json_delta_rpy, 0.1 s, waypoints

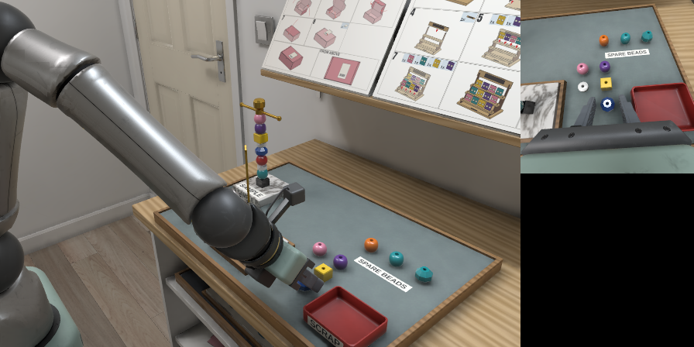R 436 -353 47, 64 -1 -77, -1 -100 0, 42. Camera 30 -779 525, 54 71 -44, 78 -62 -4

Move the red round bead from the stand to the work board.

{"arm": {"position": {"x": -4.2, "y": 3.3, "z": 18.1}, "rotation": {"roll": 0.1, "pitch": -0.1, "yaw": 0.1}}}
